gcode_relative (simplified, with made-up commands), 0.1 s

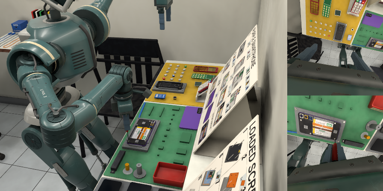R 331 -153 95, 0 0 -100, 45 -89 0, 14. L 365 337 320, 0 0 -100, 0 -100 0, 110. Base. Camera 698 -992 759, -28 81 -51, 95 29 -7

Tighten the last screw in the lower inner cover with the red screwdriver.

T1 G91 G1 X0.1 Y0.0 Z0.0 A-0.2 B0.3 C-11.3 S0.0
